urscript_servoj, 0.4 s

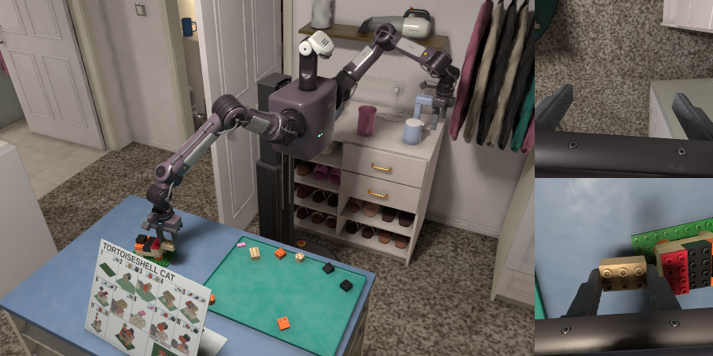R joints 9 129 -121 84 21 44 -19, -101 -700 947, 1 0 -100, -97 -24 -1, 46. L joints -30 147 32 89 -78 47 125, 491 322 1138, 0 0 -100, 0 100 0, 110. Torso joints 708. Base. Camera 883 -1458 2036, -48 67 -57, 82 57 -3
servoj([0.1598, 2.2515, -2.1153, 1.4697, 0.3661, 0.7711, -0.3257]) # right
rq_move(148) # right
servoj([-0.5164, 2.5684, 0.5610, 1.5566, -1.3555, 0.8224, 2.1900]) # left
rq_move(0) # left
set_torso([0.708])
set_base([0.000, 0.000, 0.0000])

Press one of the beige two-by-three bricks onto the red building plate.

servoj([0.3010, 2.1976, -2.3199, 1.3334, 0.4589, 0.8212, -0.4790]) # right
rq_move(170) # right
servoj([-0.5189, 2.5702, 0.5605, 1.5535, -1.3546, 0.8227, 2.1892]) # left
set_base([0.000, 0.000, -0.0001])
